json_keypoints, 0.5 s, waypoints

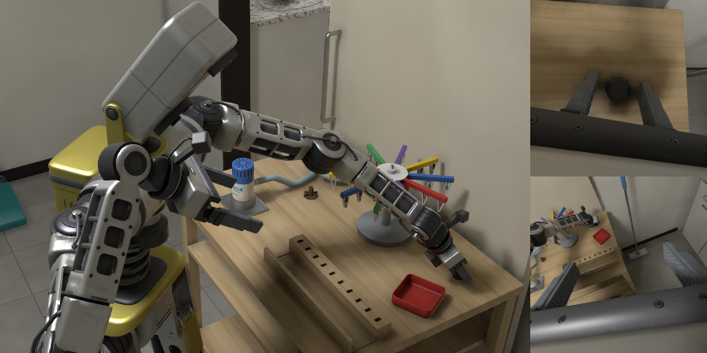R 320 -152 546, 58 60 -55, 70 -72 -5, 110. L 625 471 20, 44 37 -82, 65 -76 1, 52. Base. Camera 730 -1023 1236, -32 77 -55, 92 39 1
{"right": {"points": [249.8, -224.6, 612.0, 274.2, -105.6, 549.7, 364.8, -198.7, 543.2]}, "left": {"points": [572.8, 426.0, 118.1, 648.7, 443.5, 20.1, 601.9, 497.6, 19.6]}, "base": [0.0, 0.0, 0.000]}

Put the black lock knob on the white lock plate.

{"right": {"points": [249.9, -224.5, 612.0, 274.3, -105.6, 549.6, 364.8, -198.7, 543.1]}, "left": {"points": [572.9, 425.7, 125.0, 631.9, 462.6, 26.7, 618.6, 477.9, 26.6]}}
